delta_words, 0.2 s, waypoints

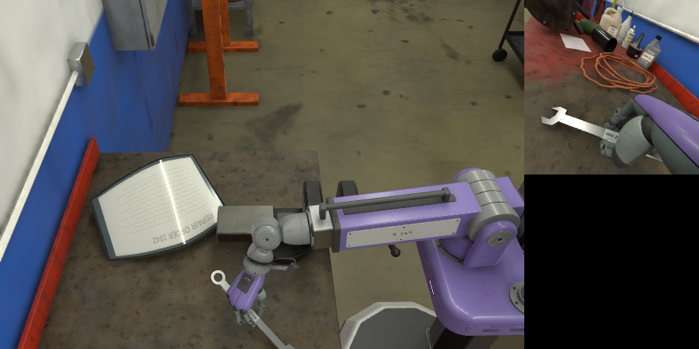R -26 1104 553, 17 98 -9, -67 5 -74, 14, tips 16 32 122, 23 62 123, 7 60 122, -8 29 64, -17 31 57. Camera 1165, 0 73 68, 100 1 0

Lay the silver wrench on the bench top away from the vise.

R down 18 tipaway 0 close 13t504525489i499487496m499488495r500500499l500500501
